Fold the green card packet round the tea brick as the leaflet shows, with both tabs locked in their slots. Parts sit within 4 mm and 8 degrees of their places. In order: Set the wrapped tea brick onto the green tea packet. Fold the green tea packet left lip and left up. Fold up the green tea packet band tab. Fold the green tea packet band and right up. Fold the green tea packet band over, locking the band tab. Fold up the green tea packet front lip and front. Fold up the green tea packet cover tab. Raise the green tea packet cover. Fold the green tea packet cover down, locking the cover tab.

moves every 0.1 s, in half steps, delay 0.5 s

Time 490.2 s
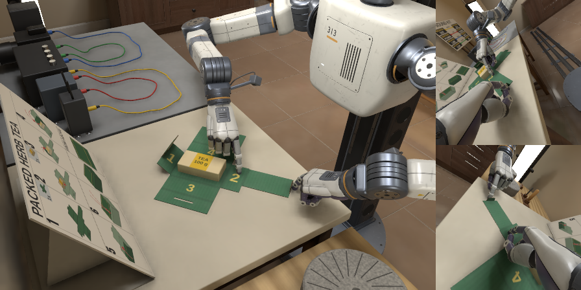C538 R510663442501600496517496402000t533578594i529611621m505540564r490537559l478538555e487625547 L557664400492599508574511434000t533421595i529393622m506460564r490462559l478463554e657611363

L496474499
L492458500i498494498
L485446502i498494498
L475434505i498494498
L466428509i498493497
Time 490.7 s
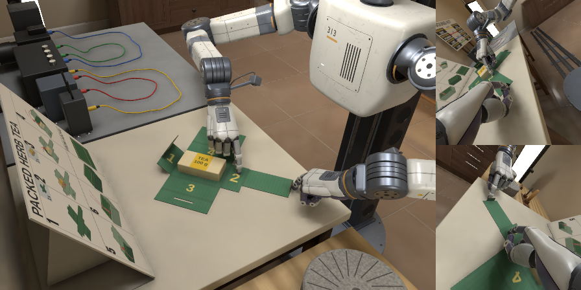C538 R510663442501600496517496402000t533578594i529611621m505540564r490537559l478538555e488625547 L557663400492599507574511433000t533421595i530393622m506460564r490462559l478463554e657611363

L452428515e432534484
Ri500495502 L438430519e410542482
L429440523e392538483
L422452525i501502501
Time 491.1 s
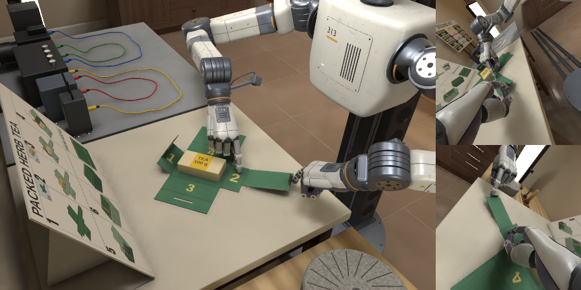C538 R510663442501600496517496402000t533578594i529611621m505540564r490537559l478538555e488625547 L557657400492599507574511433000t533421595i529392622m506460564r490462559l478463554e656611363

L419470526i501504502
Ri499494502 L421482527i501504502
L431494523
R500516500 L445502517
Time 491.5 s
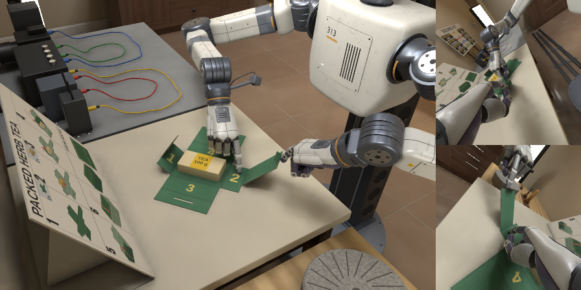C538 R510663442501600496517496402000t533578594i529611621m505540564r490537559l478538555e487625547 L549643403492599507574511434000t533421595i527386619m506460564r490462559l478463554e645616360

R501502496 L487502502
R502488492i499493502 L531502486503500503500
R502472492 L573508472505500506500
R501458496i499496502 L594520465506500508500
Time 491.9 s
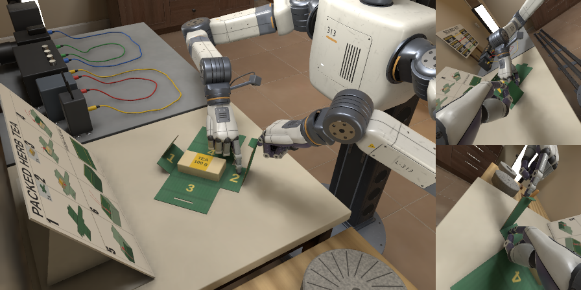C538 R510663442501600496517496402000t533578594i529611621m505540564r490537559l478538555e487625547 L535636408492599507574511434000t533421595i528389621m506460564r490462559l478463554e624622359

R488450505504504501500i500502500 L598534464506500508500
R471450512502510501500i500505499 L593546467508500509500
R446462521500516500500 L582556470508500507500
R429476527500520500500 L568560474507500506500
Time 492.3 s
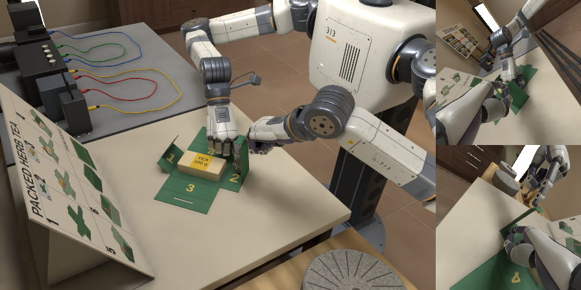C538 R510662441501600498517497402000t533578594i529608622m505540564r490537559l478538555e487625545 L530636410492599508574511434000t533421595i528390621m506460564r490462559l478463554e620623359

R423490529500520500500 L542544483505500506500
R427496526500518500500
R439500522500516500500
R451500517500512500500
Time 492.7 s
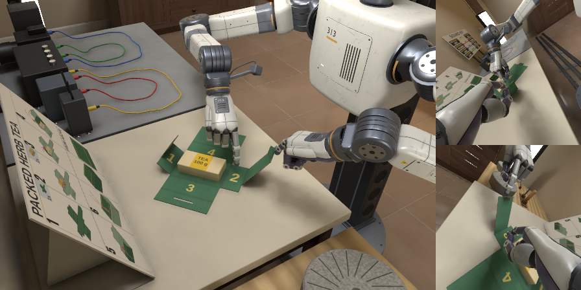C538 R508654441500600500515500401000t533578594i528607623m505540564r490537559l478538555e486620544 L548641403486598512573518434000t533421595i528390621m506460564r490462559l478463554e647616361

R469500512
hold
hold
hold
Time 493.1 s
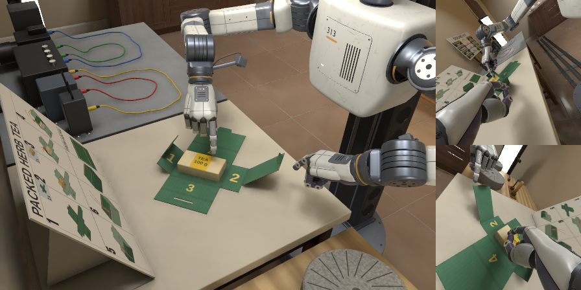C538 R495650447500600500502500400000t533578594i528609622m505540564r490537559l478538555e486618551 L557649400483597515573523435000t533421595i528390621m506460564r490462559l478463554e661604365

R500510500502502501500 L472532509503502503500
R500520500 L447560518505502504500
R501530498 L426572526
R499530498 L424558525e424590490
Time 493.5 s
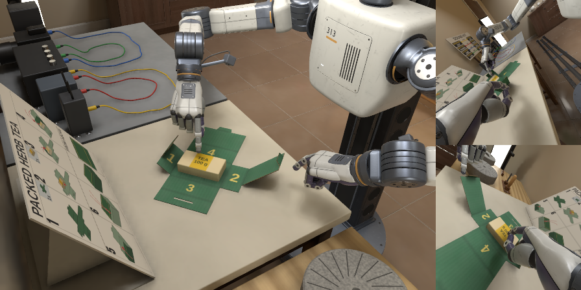C538 R488650449500600500497500400000t533578594i528609622m505540564r490537559l478538555e487618554 L557649400483597515573523435000t533421595i528390621m506460564r490462559l478463554e661604365

R500530500 L427540526496500499500
R502526501i501501499 L434528524493500496500
R502526501 L442518520492498493500
Ri501499500 L452514515490498491500
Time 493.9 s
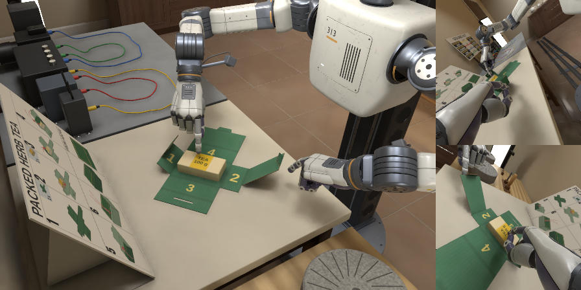C538 R488651449500600500496500400000t533578594i528609622m505540564r490537559l478538555e487618554 L552654402482597517572525435000t533421595i528390621m506460564r490462559l478463554e657611363

R500522500i501498501 L464506510491500489500
L473500507492500491500
L479498506495500494500
R501520498508500500500i500496502 L482500505i500501500
